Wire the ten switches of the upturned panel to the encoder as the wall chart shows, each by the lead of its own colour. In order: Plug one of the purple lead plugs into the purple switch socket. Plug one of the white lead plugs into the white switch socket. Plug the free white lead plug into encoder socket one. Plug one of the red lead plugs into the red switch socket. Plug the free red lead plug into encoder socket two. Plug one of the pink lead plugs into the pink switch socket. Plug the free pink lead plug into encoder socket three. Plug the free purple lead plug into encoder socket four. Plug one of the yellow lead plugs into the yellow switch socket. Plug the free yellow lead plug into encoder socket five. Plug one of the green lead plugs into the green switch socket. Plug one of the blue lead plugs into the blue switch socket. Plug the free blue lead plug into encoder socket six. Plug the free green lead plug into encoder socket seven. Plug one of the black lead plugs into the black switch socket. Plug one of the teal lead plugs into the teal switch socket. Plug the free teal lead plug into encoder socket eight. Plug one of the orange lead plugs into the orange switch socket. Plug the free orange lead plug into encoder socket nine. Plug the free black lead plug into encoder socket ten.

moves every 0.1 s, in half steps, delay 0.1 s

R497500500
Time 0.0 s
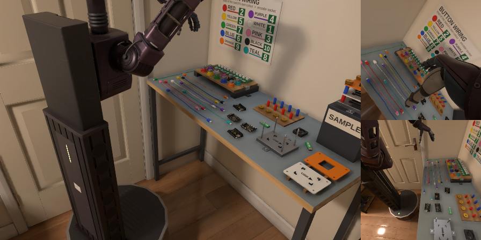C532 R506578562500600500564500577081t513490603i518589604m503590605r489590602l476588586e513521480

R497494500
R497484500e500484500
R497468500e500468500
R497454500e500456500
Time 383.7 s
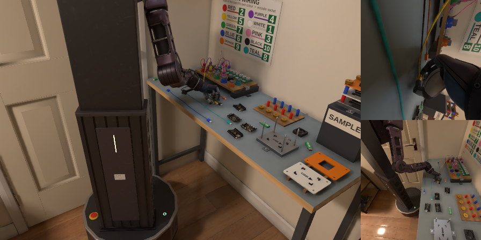C532 R546660547549567444575499566003t515526591i516547592m505537554r492534549l482533544e490601497

R534456517531498519500
R548450526538498527500
R557446533541498529500
R564444538543500533500m500500499r499501499l500501499e575454484
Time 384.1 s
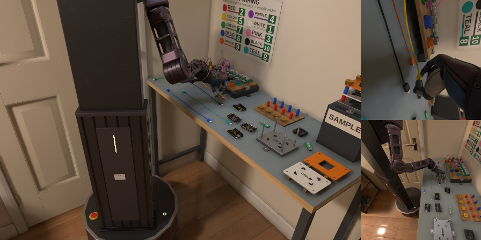C532 R553652552538584462575496566003t515527591i516547592m505537553r492535548l482534543e496596492

R564444541542502534500e579452492
R561442546539506538500e579452502
R554442548537510538500e572456512
R546440552536514540500
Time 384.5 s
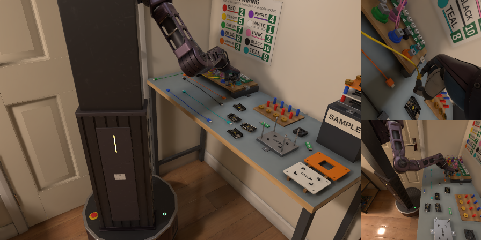C532 R566641560515598487578496563003t514527591i516547592m505537552r491535547l482535543e511587490

R540444555534516539500
R533452565537518538500
R526462575539516535500
R522478587544510528500
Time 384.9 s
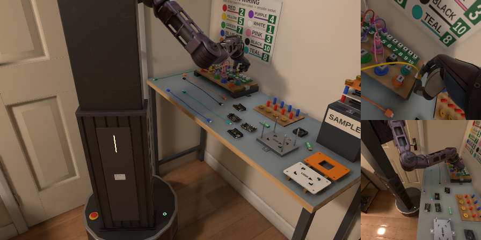C532 R573631573488599511584504554003t514527591i516547592m505537552r491535547l482535543e523582496

R518492599547506523500
R515512606547502521500
R512524611544498517500
R509534605536496511500
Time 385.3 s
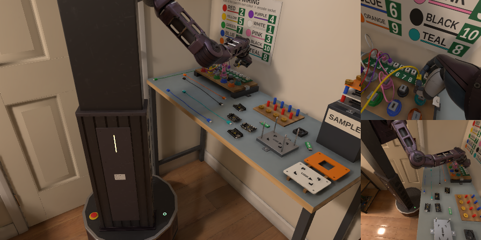C532 R577630594473587542585502552003t514527591i516547592m505537552r491535547l482535543e526585509

R505538594529496508500
R499540580517498504500
R496542571507500500500
R492538553
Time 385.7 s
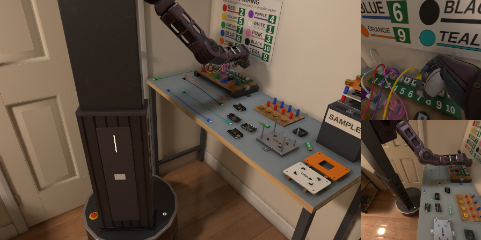C532 R578637613467576555584497554003t514527591i516547593m505537552r491535547l482535543e527589527

R489532536
R492518519
R495508507
hold
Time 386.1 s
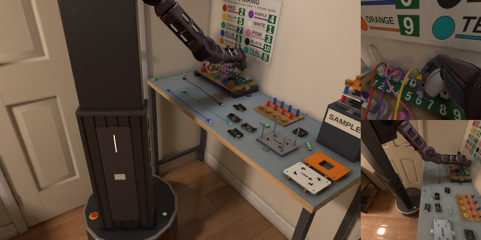C532 R577642619468577555584497554003t514527591i516547593m505537552r491535547l482535543e525590538

hold
hold
R494502501496506495500
R492502504495510489500
R489500509495510489500
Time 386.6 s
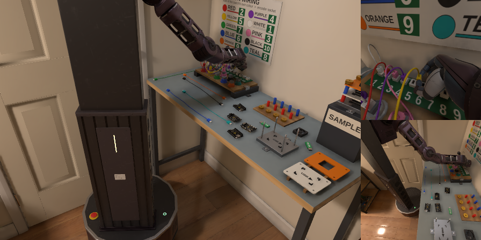C532 R577643619469577555585496552003t514527591i516547593m505537552r491535547l482535543e525591538

R488498514497506493500
R489496512
R491500509
R495500504
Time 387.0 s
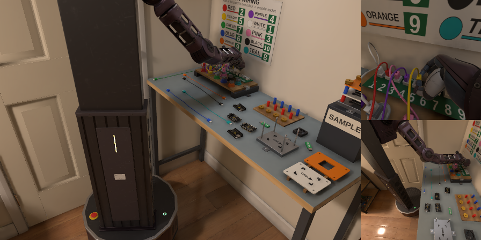C532 R576643621476580555587493548003t514527591i516547593m505537552r491535547l482535543e523592537

hold
hold
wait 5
R497498500501502506500
R496498502502504514500
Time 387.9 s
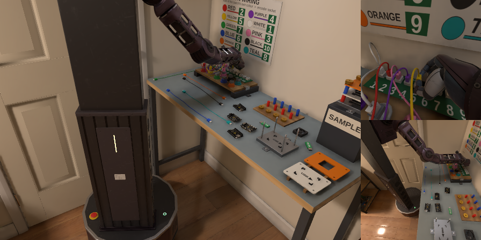C532 R575643622476580555587493548003t514527591i516547593m505537552r491535547l482535543e523592538

R496500502502504514500
R499500502501502508500
hold
R497498500
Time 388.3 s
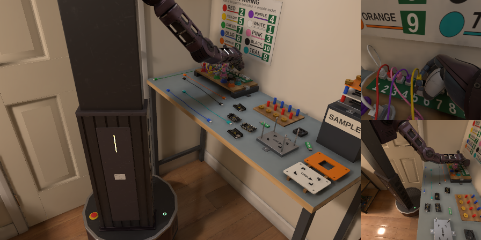C532 R575643622471577556588500547003t514527591i516547593m505537552r491535547l482535543e523592539

hold
hold
hold
R498502499500500503500
R498506499502498504500
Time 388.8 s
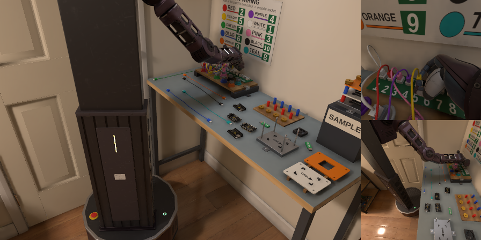C532 R575644622471577556588500547003t514527591i516547593m505537552r491535547l482535543e523592539

R498506499500496503500
R498504499500496500500
R497504500498492499500
R497506500497488498500
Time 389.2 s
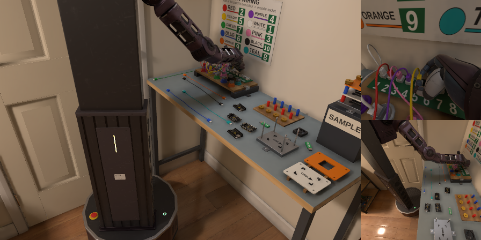C532 R575644622468576556587501549003t514527591i516547593m505537552r491535547l482535543e524591540

R497506500494486498500
R497506500494490498500
R496508502495496497500
R494508501495500497500
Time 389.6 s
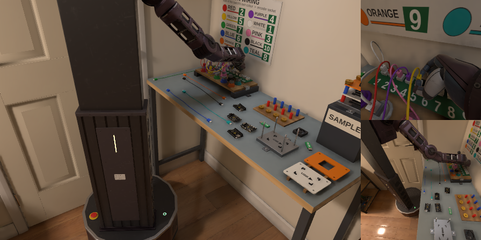C532 R575645622465578552583501555003t515526591i516547592m505537552r491535547l482535543e525589543

hold
hold
hold
R496508499501500496500t503525483i505477481r500501500
R494508498500502493500t504526481i506476479
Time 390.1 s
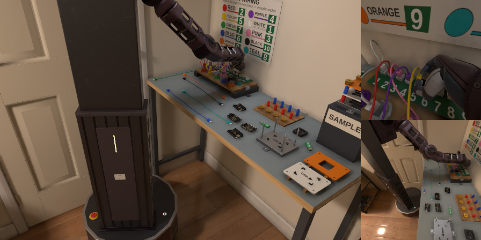C532 R575645622466579551584501555003t516526591i516547592m505537552r491535547l482535543e525589543

R493508500494498488500
R492508504487494484500
R492508504485492487500
R493508503490492493500
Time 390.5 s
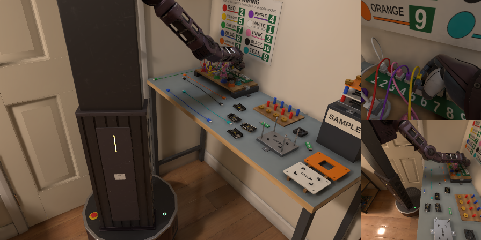C532 R575645622472583548583496556003t517527591i515547592m505537552r491536547l482535543e525590541

R496510499502496504500
R497510498515500510500
R495512497518508513500
R495510497513514509500
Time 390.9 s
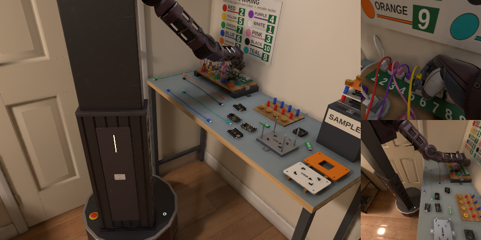C532 R575645622470583548581495558003t517527591i515547592m505537552r491536547l482535543e525589542

R493510500503510502500
R493508503495502497500
R493508503493498495500
Rt501526482
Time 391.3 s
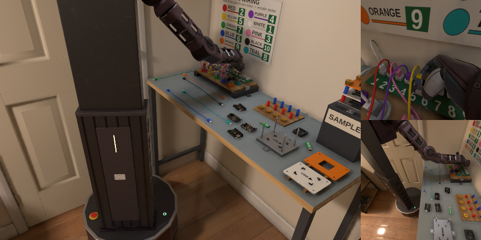C532 R575645622471579554584495553003t517527591i515548592m505537552r491536547l482535543e524591541

hold
hold
R494508501498498499500
R494508501498494496500
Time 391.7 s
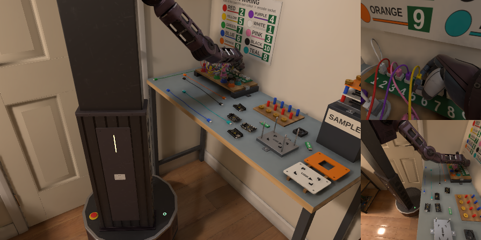C532 R575645622472580553584494554003t517527591i515547592m505537552r491536547l482535543e524591541

R493508503493490490500
R492508504486486488500
R492508504484486488500
R493510503490488493500
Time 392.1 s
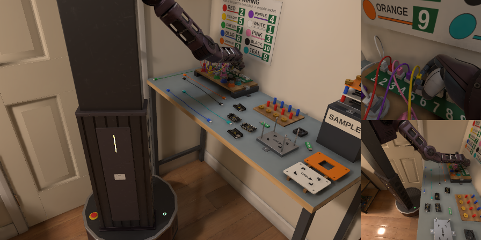C532 R575645622474584548580492559003t517527591i515547592m505537552r491536547l482535543e525590541

R494510501503496502500
R496512499515502510500
R495512497518510513500
R495512497513514509500
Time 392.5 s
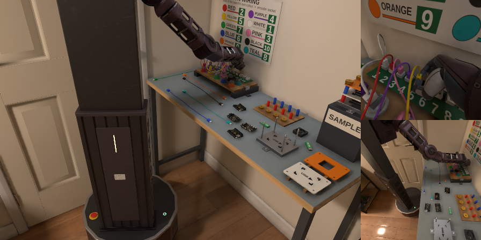C532 R575645622472583548578491562003t517527591i515547592m505537552r491536547l482535543e525590543

R494512501502508504500
R493512503492500497500i506475478e504496498
hold
hold
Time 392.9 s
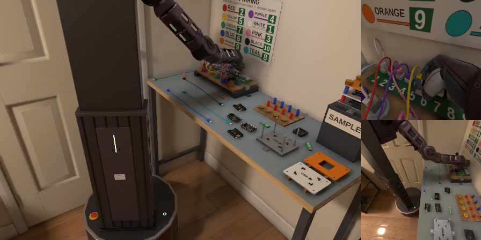C532 R575645622472580552582491557003t517527591i515547592m505537552r491536547l482535543e524590542

hold
R494510501497498500500
R493508503494496501500
R495508504487494498500
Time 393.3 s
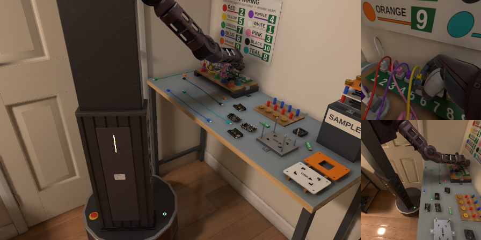C532 R575645622472581551581492558003t517527591i516547592m505537552r491536547l482535543e525590541

R494510505483490493500
R492510504484488491500
R493512503489490495500
R494512501502496504500t500526482
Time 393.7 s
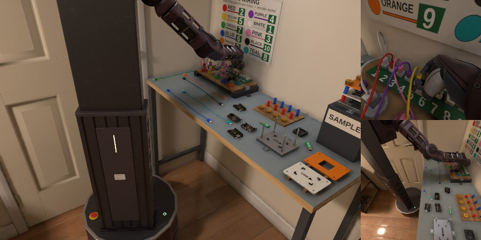C532 R575646622473587541577494564003t517527591i516547592m505537552r491536547l482535543e527588542

R496512499515502510500
R494514498516510512500
R494514498511514508500
R494510501502510504500
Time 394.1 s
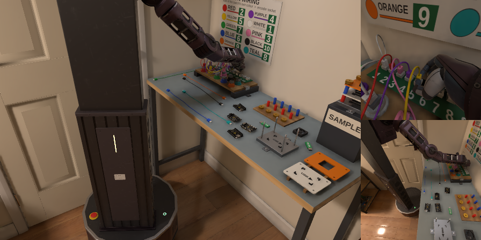C532 R575646622469581550579493560003t516527591i516547592m505537552r491536547l482535543e526589543

R494508501494502498500
R493508503492498497500
R494508501495498497500
hold
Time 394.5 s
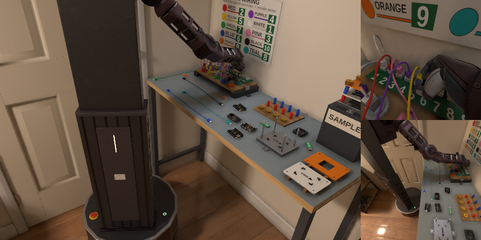C532 R575646622471582549581494559003t516527591i516548592m505537552r491536547l482535543e526589542

hold
R494508501500502503500
R494508501500506503500
R494510501500508503500
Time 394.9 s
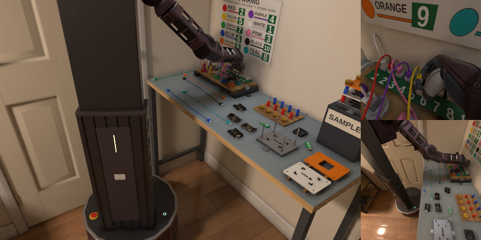C532 R575646622471582549581494558003t516527591i516548592m505537552r491536547l482535543e526589542

R494510501497506500500
hold
R494512501
hold
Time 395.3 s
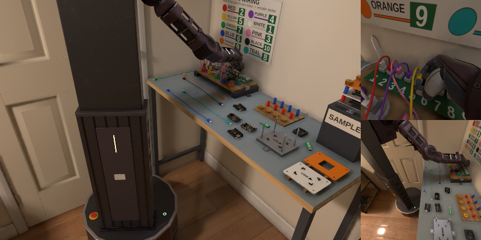C532 R575646622472582550583495555003t516527591i516548592m505537552r491536547l482535543e525590541

R494514501
hold
hold
R496506499t500520488i504479484
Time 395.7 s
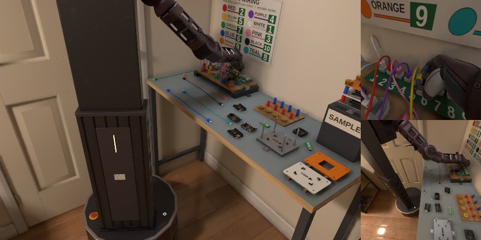C532 R575646622472582550583494555003t516527591i516548592m505537552r491536547l482535543e525590542

R496500499t499508497i501492496
R496498499500500500500t500499500i500501500
Rt500497500i500503500
R497498498t501495500i500506500
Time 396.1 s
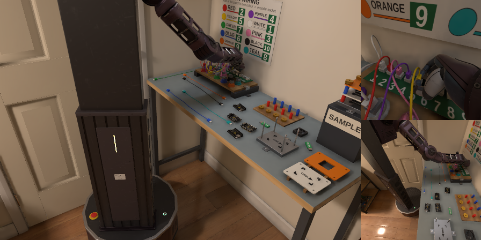C532 R575646622472582550583495555004t515526591i515548592m505537552r491536547l482535543e526590540

R498498499i500504500
R502494494t500499500i499504500m500500501r500500501l500500501
R506490487t499500499i499503499m500499505r500498503l500499503
R513482475t498501499m500498506r500497503
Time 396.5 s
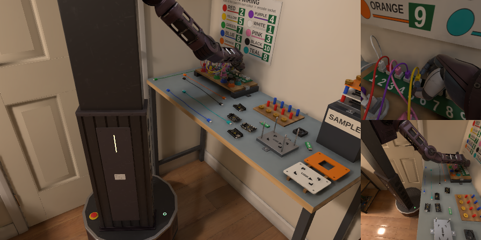C532 R576646621472582550583495555010t516522591i515553593m505537553r491536547l481535543e526590540

R517472466t499499499i500503499m500499506r500500504l500499503
R512456455t499499500i500502500m500500505r500500503
R500444444m500501504r500500502l501498503
R479434426498498499500r500500502
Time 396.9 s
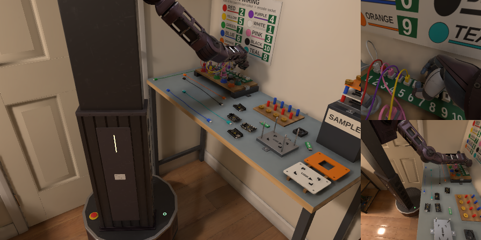C532 R579639614472582550583495555011t515522590i515556592m505536560r491535552l481534546e528588533

R461428413496496499500r500500502l501499502
R443428408490490497500
R431430410485486494500r500500502l500500501
R421432417481480492500l500500501
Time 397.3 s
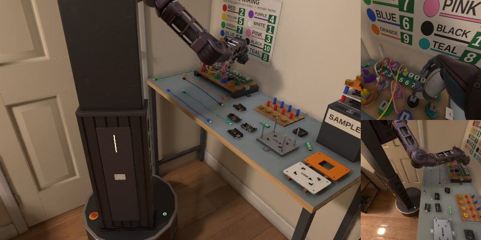C532 R571625596472585544581496559012t514522591i515557592m505537562r492534554l482533549e529583510

R412436428481474492500t500501500l500500501
R395444450484466488500
R385452475489460485500e475488455
R384466508499456480500e473512479
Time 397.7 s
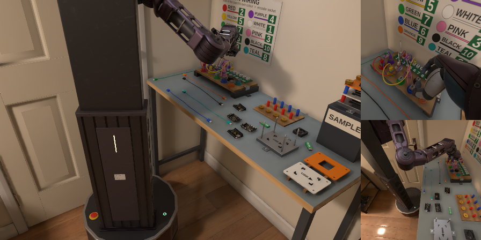C532 R552613583473592529568497573011t514523591i515557592m505537562r492534555l482533550e525575491

R387482535512456476500r500499500e478522497
R396496554520458472500
R406506561524462470500
R410512561526462467500
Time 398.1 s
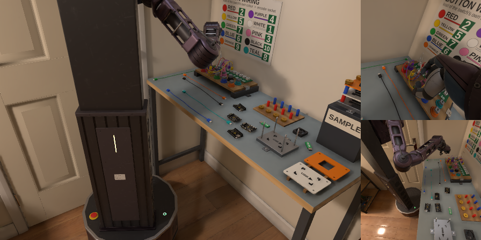C532 R532610589482594530543480588011t515523591i515557592m505537562r492534555l482533550e520579489

R412518562524464466500
R413526561518464464500
R412532562514462463500
R411536557508462461500
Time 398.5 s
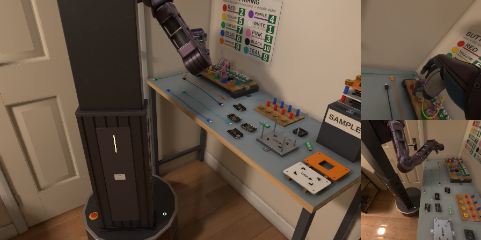C532 R515614602496591541512460591011t515523591i515557592m505537562r492533555l482533550e515588495

R409542553502460462500
R409546546494460464500
R410552541488458465500
R411554535484460467500
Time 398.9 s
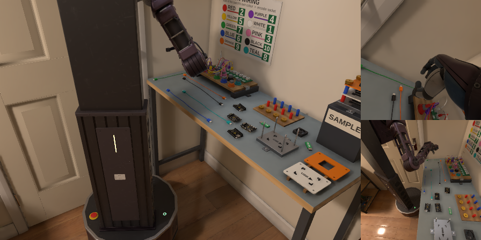C532 R497623612509591541476462589011t515523591i515557592m505537562r492533555l482533550e514595507

R412560531480460469500
R415564526478460472500
R419568521476458475500
R430566516476462478500
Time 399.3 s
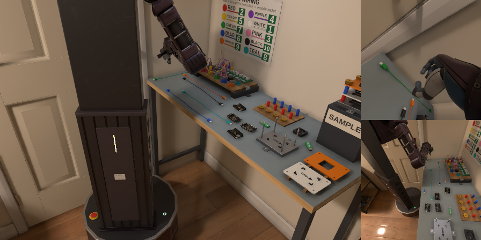C532 R480635618518593533446481582011t515523591i515557592m505537562r492533555l482533550e514599523

R439566513479468481500
R450564509485478487500
R460562504490486493500
R477554501
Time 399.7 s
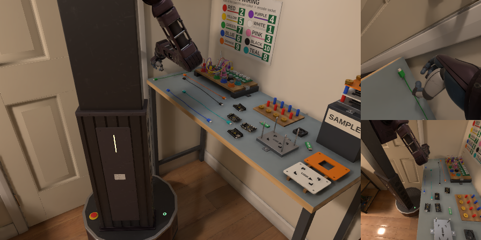C532 R469648620524594525429499571011t515523591i515557592m505537562r492533555l482533550e510601536

R487542501
R494524501500500500500
hold
hold
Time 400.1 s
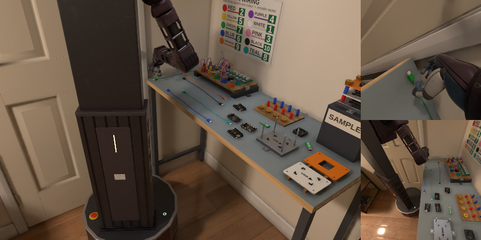C532 R466656620524594525428500569011t515523591i515557592m505537562r492533555l482533550e507603538

R498500499
hold
hold
hold
R500500500
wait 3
R497516500
R494528501500498500500
R494530501
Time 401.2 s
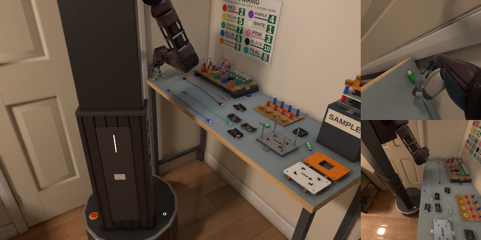C532 R467657620524594525428500569011t515523591i515557592m505537562r492533555l482533550e506603538

R497522500
R500516500
R498508499
hold
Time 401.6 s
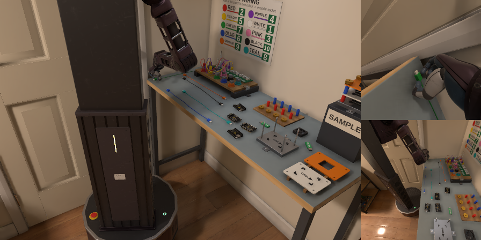C532 R466662621524594525427500569011t515523591i515557592m505537562r492533555l482533550e505604539

hold
Rt500504500i500495500
hold
Rt500504500
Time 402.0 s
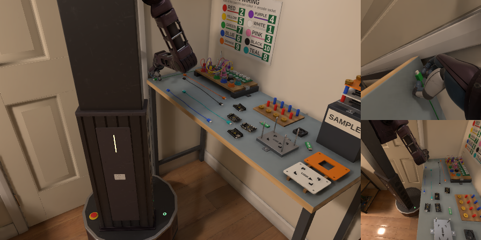C532 R466662620523594525427500569009t515524591i515555591m505537562r492533555l482533550e505604539

Ri501495500
hold
Ri500498500
R500502500t501504497i501495497m500500499l500500499
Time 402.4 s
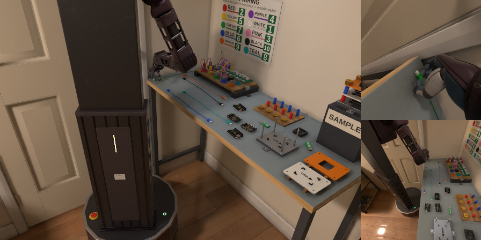C532 R466662620523594525427500569004t514527591i515550592m505537562r492533555l482533550e505604539

Rt502511494i502489494m500500497r500500498l501500498
Rt502516490i503485490
Rt502511494i502490494m500500497r500500497l501500498
Rt501508496i501492497m500500497l501500498
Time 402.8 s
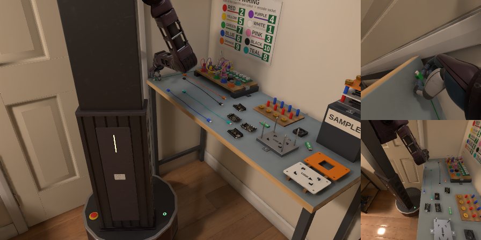C532 R466662620523594525427500569003t515528590i516549590m505537559r492533554l483533548e505604539

Rt501507497i500493498r500500498
Rm500500497r500500498l500500498
Rr500500498l500500498
hold
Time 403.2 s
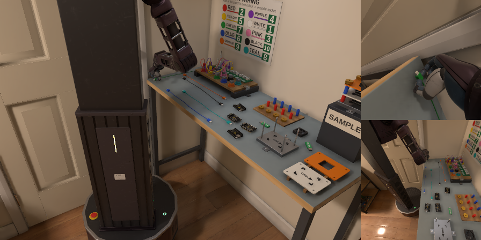C532 R466662620523594525427500569003t514527590i515549591m506537556r492533551l483533546e505604539

R498490499t501508496m500500498r500500498l500501498e499502494
R497470498502500504500t502510495i502492496e505498489
R496446495509500509500t501509496i501493496m500501498r500501498
R496428492517502517500t501508496l500501499
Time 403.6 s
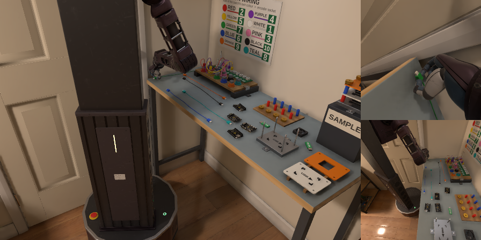C532 R466658620522594526427498569003t515527590i516549591m506537554r492533549l482534544e505604538

R496420488526502526500t501509496
R496418488532502535500t502511495i502491495r500501499
R498422489536502540500t502513494i502489494l500501500
R498426489536504543500t502514492i503488492
